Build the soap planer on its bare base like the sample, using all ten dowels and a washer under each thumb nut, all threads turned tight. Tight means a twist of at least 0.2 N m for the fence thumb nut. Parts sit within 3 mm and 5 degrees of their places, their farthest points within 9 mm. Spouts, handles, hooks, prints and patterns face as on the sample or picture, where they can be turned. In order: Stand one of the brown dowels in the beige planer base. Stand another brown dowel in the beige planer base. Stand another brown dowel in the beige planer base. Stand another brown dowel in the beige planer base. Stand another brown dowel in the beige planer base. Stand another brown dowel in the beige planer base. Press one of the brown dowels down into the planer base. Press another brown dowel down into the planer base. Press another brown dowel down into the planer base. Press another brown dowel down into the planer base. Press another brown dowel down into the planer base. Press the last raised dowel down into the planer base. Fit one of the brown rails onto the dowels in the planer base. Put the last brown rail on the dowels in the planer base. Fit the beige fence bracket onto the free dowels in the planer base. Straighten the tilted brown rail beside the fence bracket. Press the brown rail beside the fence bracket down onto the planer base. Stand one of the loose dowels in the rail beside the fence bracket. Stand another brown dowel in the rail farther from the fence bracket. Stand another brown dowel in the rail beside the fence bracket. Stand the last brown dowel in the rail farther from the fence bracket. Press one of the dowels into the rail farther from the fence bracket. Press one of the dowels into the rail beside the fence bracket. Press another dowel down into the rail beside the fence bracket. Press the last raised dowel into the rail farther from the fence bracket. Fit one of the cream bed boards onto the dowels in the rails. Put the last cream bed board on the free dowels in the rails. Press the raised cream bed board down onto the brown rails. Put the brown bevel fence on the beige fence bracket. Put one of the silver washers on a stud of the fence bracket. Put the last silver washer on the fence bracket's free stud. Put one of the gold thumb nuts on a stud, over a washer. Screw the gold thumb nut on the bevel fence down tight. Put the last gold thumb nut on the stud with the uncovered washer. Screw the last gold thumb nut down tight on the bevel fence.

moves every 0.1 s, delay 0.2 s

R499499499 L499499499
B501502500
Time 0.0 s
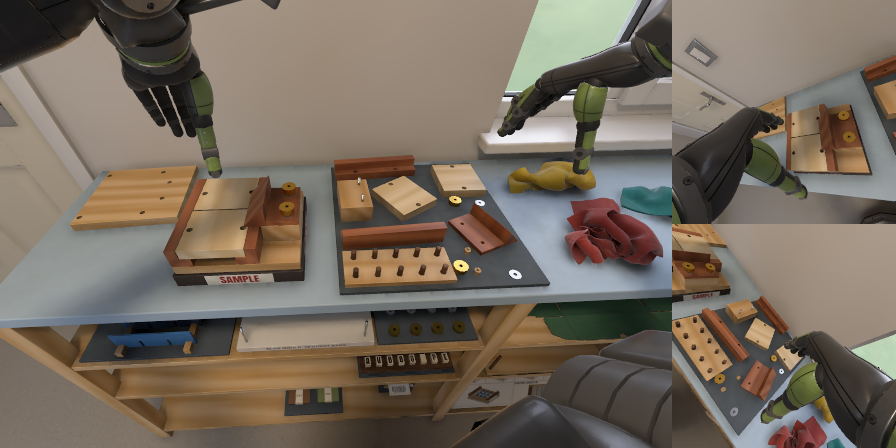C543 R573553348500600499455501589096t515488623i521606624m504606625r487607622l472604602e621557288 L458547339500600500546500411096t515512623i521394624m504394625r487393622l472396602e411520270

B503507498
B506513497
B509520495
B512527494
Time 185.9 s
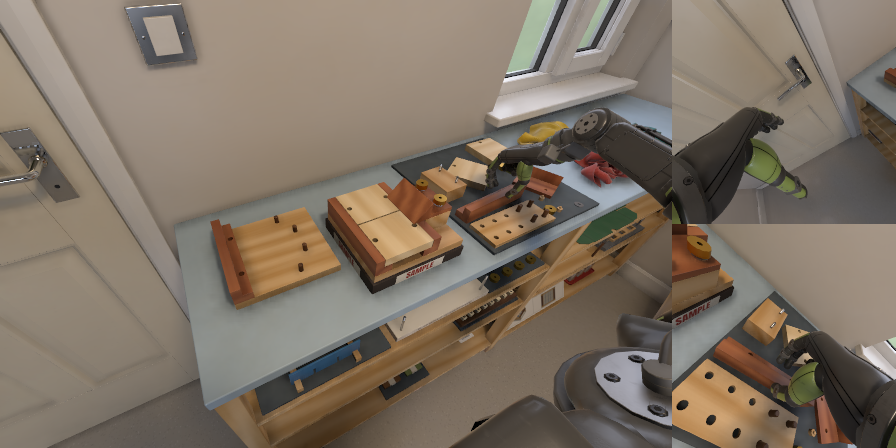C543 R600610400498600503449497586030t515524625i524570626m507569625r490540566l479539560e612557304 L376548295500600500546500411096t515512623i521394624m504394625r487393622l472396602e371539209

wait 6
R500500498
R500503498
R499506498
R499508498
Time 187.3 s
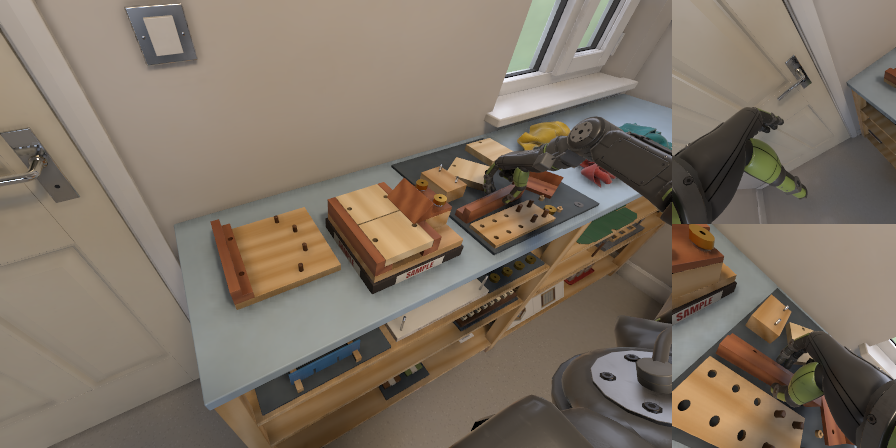C543 R600615399498600503449497586030t515524625i524570626m507569625r490540566l479539560e612558304 L376548295500600500546500411096t515512623i521394624m504394625r487393622l472396602e371539209

hold
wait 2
Rt500506500i499494500m500496500
hold
Rt500506500i500494500m500495501
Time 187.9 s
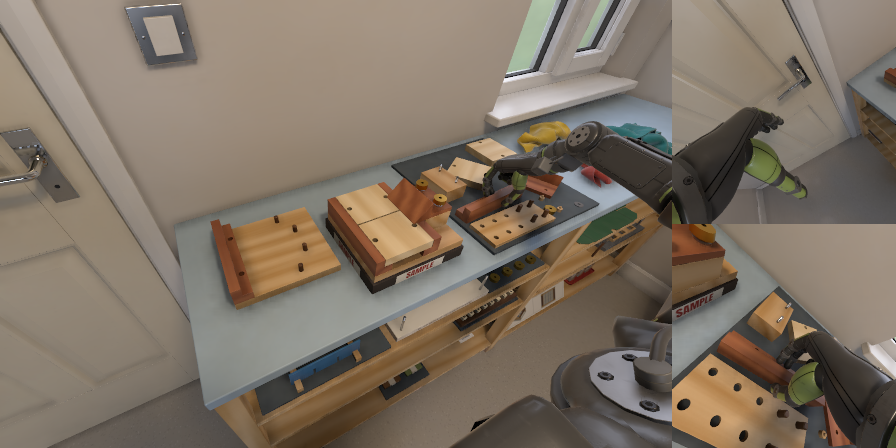C543 R600617399498600503449496586030t515524625i524569626m507569625r490540566l479539560e612559304 L376548295500600500546500411096t515512623i521394624m504394625r487393622l472396602e371539209

Rt500505500i500494500m500495501
Rt500505500i500494500m500495500
Rt500500499i500499499m500493499
Rt500506498i499496498m499497498
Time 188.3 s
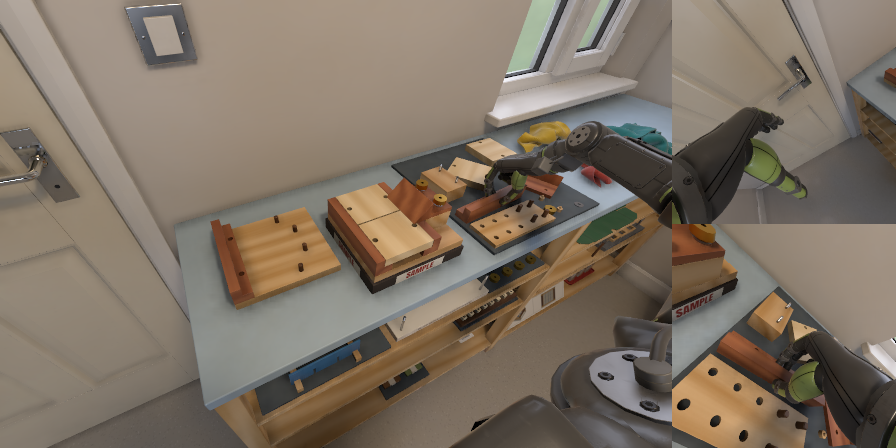C543 R600616399498600503449496586017t515531625i524562626m507563626r490540566l479539560e612559304 L376548295500600500546500411096t515512623i521394624m504394625r487393622l472396602e371539209

Rt501516495i499493497m499494497r500500498l500501498
Rt502524492i498489497m499492496r500500497l501500497
Rt503525491i498488496m499490495r500500497l501500497
R499498499r500500497l501501497
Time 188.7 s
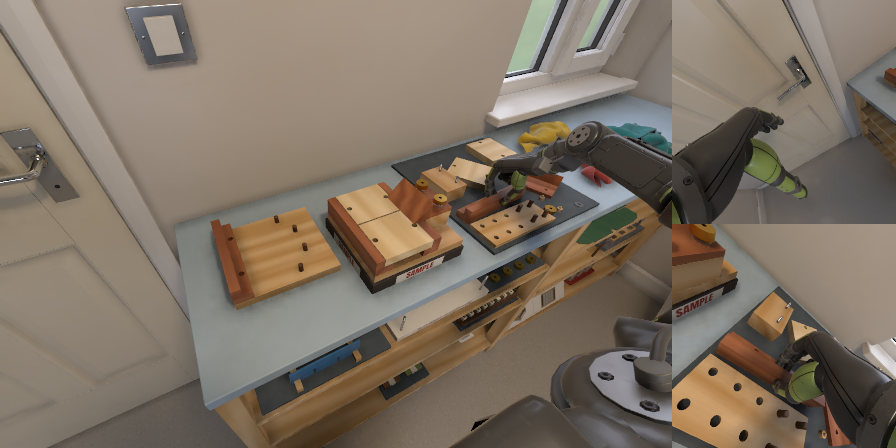C543 R600617399498600503449497586014t515532624i524561625m506561625r490540565l479539559e612559304 L376548295500600500546500411096t515512623i521394624m504394625r487393622l472396602e371539209

Rm500489495r500500497l501500497
Rr500500497l500500498
Rr500500497l500500498
hold
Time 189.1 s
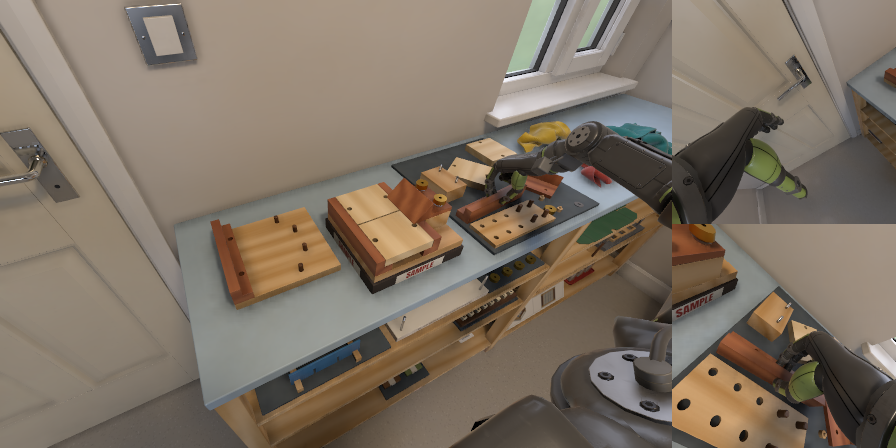C543 R600617399498600503449497586014t515532624i523561625m506561625r490540561l479539555e612559304 L376548295500600500546500411096t515512623i521394624m504394625r487393622l472396602e371539209

R499496499r500501497l500501498
R500493499
R498486498
R495478498500499500500r499501499l500501499
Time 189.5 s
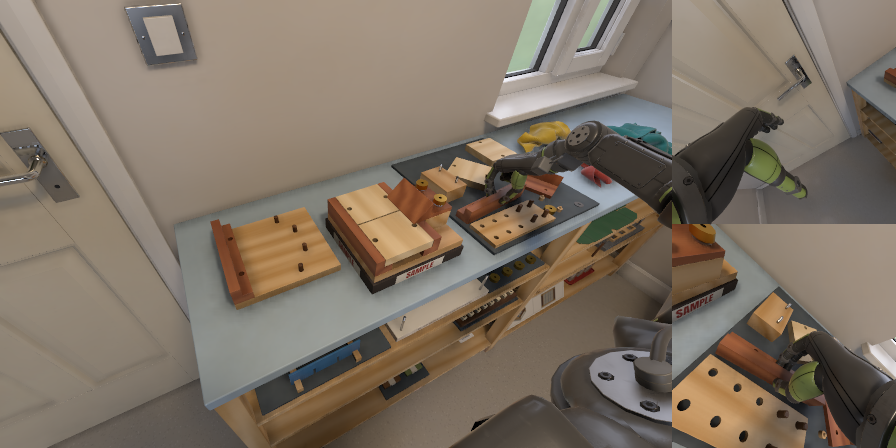C543 R600616399498600503449497586013t515532624i523561625m507561625r491541558l479540552e612558304 L376548295500600500546500411096t515512623i521394624m504394625r487393622l472396602e371539209

R489471496500496500500
R482465494500494500500
R477460492500492500500r500501499l500501499
R473456491500491500500
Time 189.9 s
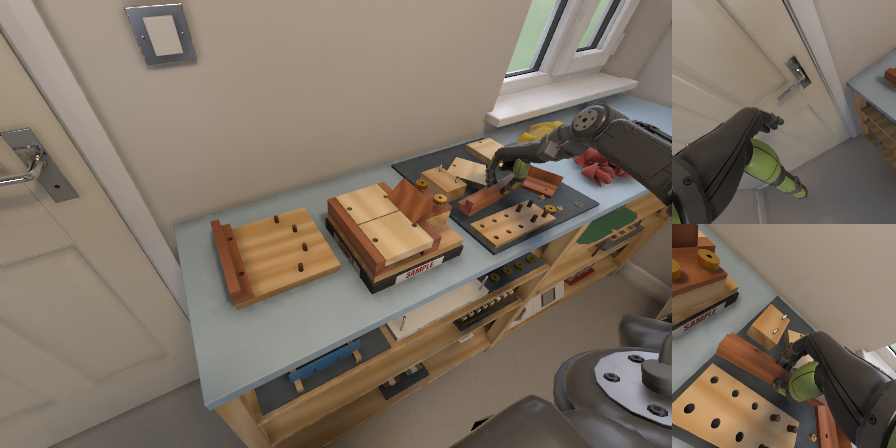C543 R596605398498600503444497583013t515532624i523561625m507561625r490541557l478541552e613556303 L376548295500600500546500411096t515512623i521394624m504394625r487393622l472396602e371539209

R470456491500490500500
R466458490500488500500
R462465489500487500500
R456473488500485500500e492498510 Le501500500
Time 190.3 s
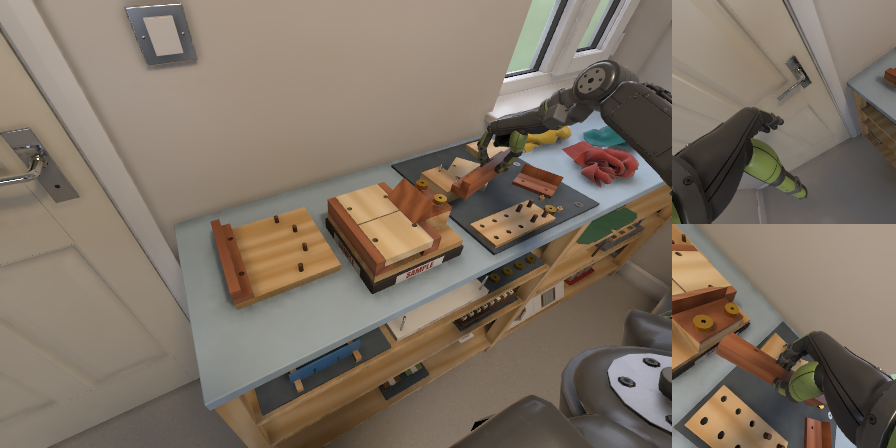C543 R583587395498600503432497574013t515532624i523561625m507561625r490542556l478542551e612555305 L376548295500600500546500411096t515512623i521394624m504394625r487393622l472396602e371539209

R452482486500484500500
R450489485500483501500
R449495485500483501500
R449498486500482500500
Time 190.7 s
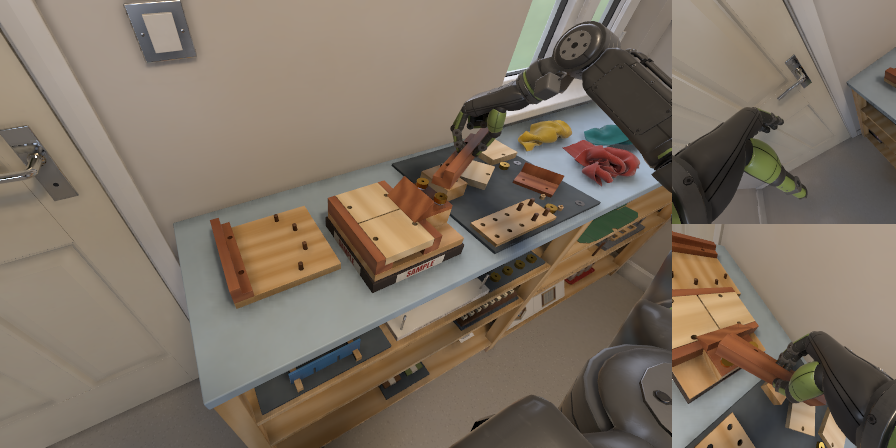C543 R561578389497600502415496553013t515532624i523561625m507561625r490542556l478542551e608554310 L376547295500600500546500411096t515512623i521394624m504394625r487393622l472396602e372538209

R448498486500482500500
R448498485500483501500
R449498485500483501500
R449500485500483500500
